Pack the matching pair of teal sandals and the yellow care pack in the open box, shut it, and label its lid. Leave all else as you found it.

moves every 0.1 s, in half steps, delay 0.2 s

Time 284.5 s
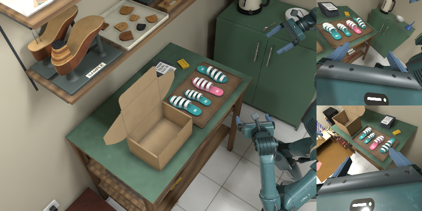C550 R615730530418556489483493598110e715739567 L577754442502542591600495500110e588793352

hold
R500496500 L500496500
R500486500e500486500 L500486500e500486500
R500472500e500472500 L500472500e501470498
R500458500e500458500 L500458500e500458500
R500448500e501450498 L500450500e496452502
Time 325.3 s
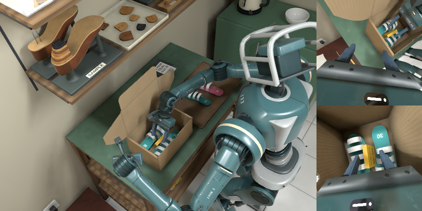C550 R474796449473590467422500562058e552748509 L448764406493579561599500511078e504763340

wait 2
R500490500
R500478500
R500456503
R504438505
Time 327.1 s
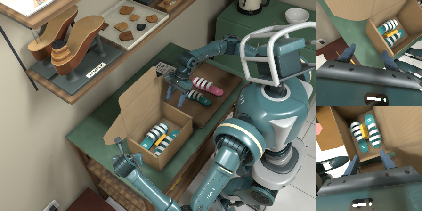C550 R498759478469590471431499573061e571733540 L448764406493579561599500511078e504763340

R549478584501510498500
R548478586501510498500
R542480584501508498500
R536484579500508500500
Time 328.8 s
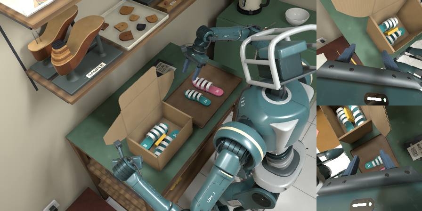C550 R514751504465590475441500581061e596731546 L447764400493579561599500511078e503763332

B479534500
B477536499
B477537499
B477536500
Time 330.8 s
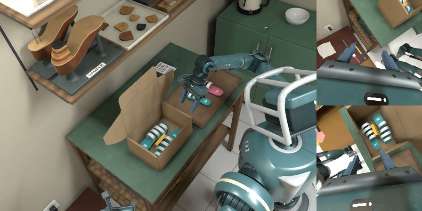C550 R509751459465591475441500581057e591731502 L442764355493579561599500510078e497763288

R485458566503502500500 L478462563493512502500
R484458568504502501500 L477462560493512502500
R483462562503504502500 L478464553495510504500e451462539
R485466561503504502500 L479466554495510504500e448498566
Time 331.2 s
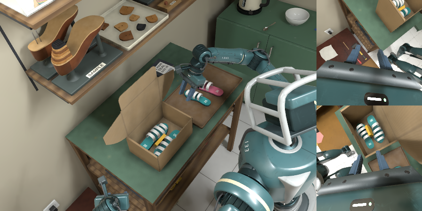C550 R506742473464591478443497582040e591727502 L437756368497582557600502502040e487749290

R480466570 L478462566495512504500e440506590
R477466580504502501500 L475458576492514504500e440488597
R474468588504504501500 L473454582491516506500e445464594
R473476590504504501500 L474450585492516507500e453448590
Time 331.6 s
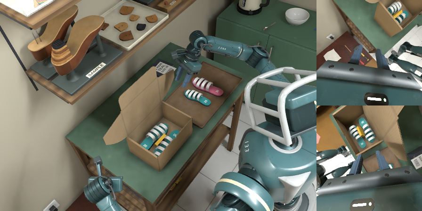C550 R502735486463591480444496583040e589722501 L433749380500584554600504494040e476747307

R469496584504504501500 L475454586494516505500e461444589
R468514576504504501500 L475458586492514504500e470436587
R474524555503504502500 L477464585491514506500
R482524534 L477468585492514507500
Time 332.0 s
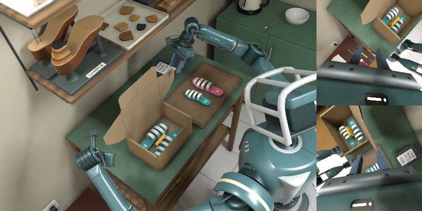C550 R497734504463591483447494584040e583718498 L428740398504588548598506482040e467736327

R491518516 L483482582494514505500
L489494579494512505500
L493506560495510504500
L497510540498506503500
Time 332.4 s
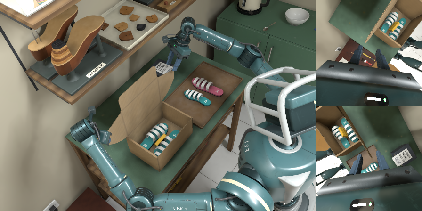C550 R494737509462591485447492585040e581719498 L425736417506591541595508470040e466726347

L498508519499504502500
L500504507
hold
hold
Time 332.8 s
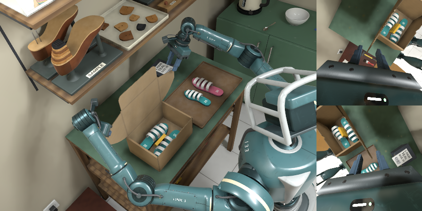C550 R494737509462591485447492585040e581719498 L424737421506591540594508468040e467724352

R498504499 L502504501
R498512499 L502510504
R498522496500502500500 L504518508
R496530495 L506526512
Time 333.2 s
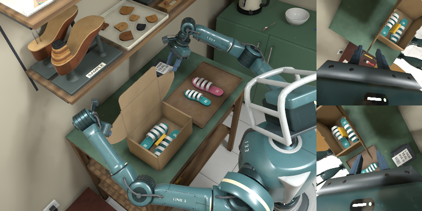C550 R494738509462591485447492585040e581719498 L425738422506591540594508468040e467725352

R494536491 L509534514500502500500
R494536488500500500460 L512536511500502500460
R499530484 L515530506
R508522483 L518520499
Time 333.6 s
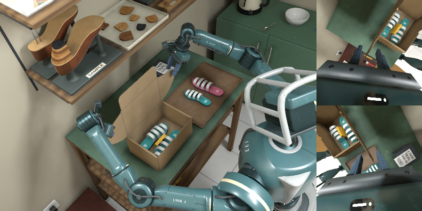C550 R493745507462591485448492585039e583723499 L427745424506591540594508467035e467729352

R514512481 L523512492
R518506479 L525506486
R520502477 L526506485
R520502483501502498500 L520506483
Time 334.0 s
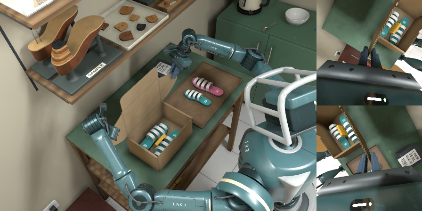C550 R496748502461591485448492585005e586726500 L432748423506591540594508466004e467733347

R518500489 L515502486
R510500493 L510502490
R504500498
R503500500 L501502498
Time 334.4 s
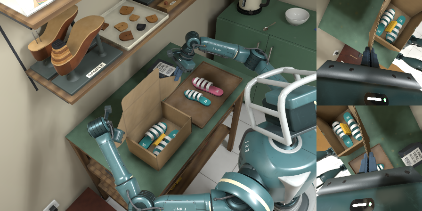C550 R499749499461591485448491585002e590727502 L435748420506591541594508467002e466736343

hold
hold
R501500498500506497507 L503502500498494499507
R502500494498512499500 L507502498500488497500
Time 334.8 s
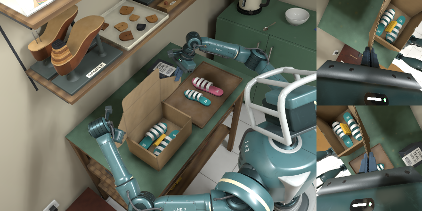C550 R499749499461591485448492585002e590728502 L435748420506591541594508467002e466736343

R504500488497522498500 L512502497500480497500
R506500482495530496500 L517502498498472496500
R506500479495536496500 L521502498499466494500
R505500476495536496507 L524502501499464494507
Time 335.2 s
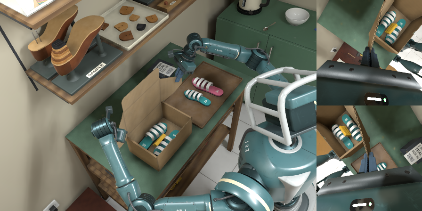C550 R500749497460591489461494592003e592728502 L437748420502591541598506480002e467737341

R505498476495536496500 L523502502498464496500
R504498475495536496500 L525502504498464496500
R502500474497536498500 L526502505500464497500
R500500473497536498500 L526502505500466497500
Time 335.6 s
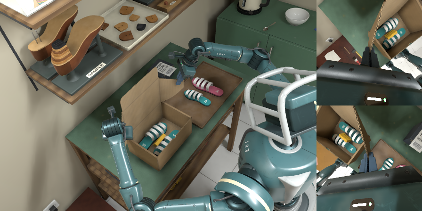C550 R501749492460591497486497599003e593727503 L442748420494591540600503507002e467738338

R499500474496536499500 L525502506500466497500
R499500474497536500500 L526502509500466497500
R496500475497536500500 L526502509501464498500
R495500474497536500500 L526502512501464498500
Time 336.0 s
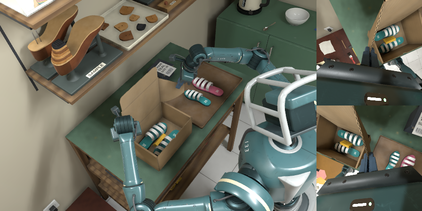C550 R501749487460591507512498599003e591726502 L448748421485591538594502533002e467739339

R492500474497536500500 L525504514501466498500e498488509
R492500474497538500500 L524504515501466498500e498484513
R491500476497538500500 L524504515501464498500e498484516
R491502476499538502500 L522504517503464500500e498480519
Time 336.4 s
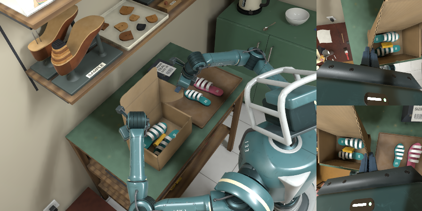C550 R499749481462591517538498593003e585725500 L453748424476591533582501557002e467737341

R489502474499538504500 L522506517504464501500e498474516
R491504476501536506500 L524508515506466502500e499480514
R494508475503532510500 L523512512508468506500e500492513
R498514476505528514500 L524516508511474508500
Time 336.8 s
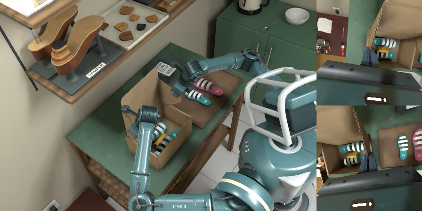C550 R497750476466590527561499579003e579724497 L458749427466590528565500576002e466733345

R510522477510520520500 L524524498516482515500
R517526480515510524500 L523530490519492522500
R521532486519500524500 L519536484519500524500
R521534488519496524500 L517538480519504524500
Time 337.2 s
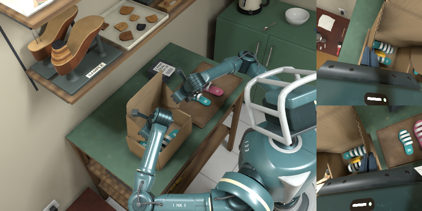C550 R498754471458581540571502570003e578726497 L463753427452581533554497584002e466736343

R522536491520494523500 L513540480518508526500
R522536494523492522500 L511542478515510526519
R521536496523490522500 L507542480515510526500
R518534496521492518500 L506538485514510525500
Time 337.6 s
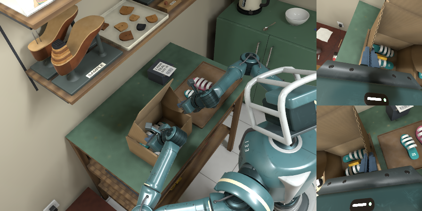C550 R503761469442564550567503574003e583732499 L466761423439565546559497581007e468742331

R514528495515494514500 L506528489510508520500
R510520497508496509500 L504514491508506513500
R504512498505496504500 L506494492504506505500
L509476492500508500500
